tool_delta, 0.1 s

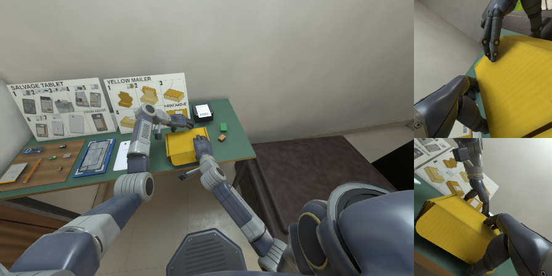R -44 564 397, -13 84 52, -21 -54 82, 96, tips 16 -11 123, 21 107 124, 4 109 125, -13 107 122, -28 103 103. L -134 562 529, 4 95 31, -97 11 -21, 80, tips 15 1 124, 21 -94 126, 4 -94 126, -12 -95 122, -27 -95 107. Base. Camera 616, 0 76 65, 100 0 0

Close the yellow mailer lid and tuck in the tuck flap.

R499499503501500500488t499504501i500495501m500492501r500499500l500502500 L501499500500500501501t499500500i501500500m500500500r500500500l500499500 B500500500
